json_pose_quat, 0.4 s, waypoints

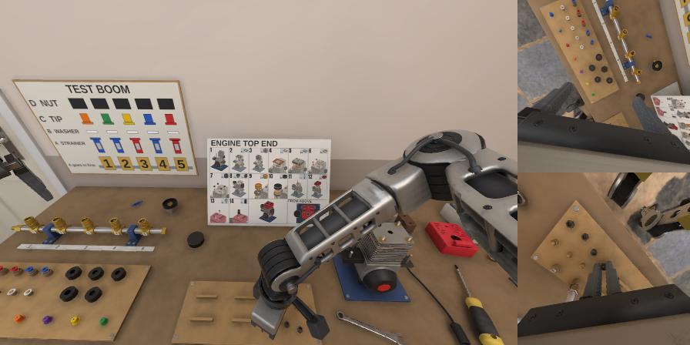R 303 -76 32, 0 0 -100, -76 64 0, 9. L 410 361 312, 27 11 -96, 66 -75 10, 110. Base. Camera 128 -14 539, 82 -13 -55, -16 -99 0
{"right": {"position": [0.303, -0.076, 0.032], "rotation": [0.002, -0.422, 0.907, 0.001], "gripper": 0.009}, "left": {"position": [0.410, 0.361, 0.312], "rotation": [0.002, -0.922, -0.357, -0.150], "gripper": 0.110}, "base": [0.000, 0.000, 0.000]}

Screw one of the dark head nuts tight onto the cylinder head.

{"right": {"position": [0.326, -0.179, 0.144], "rotation": [0.003, -0.317, 0.949, 0.001], "gripper": 0.000}}
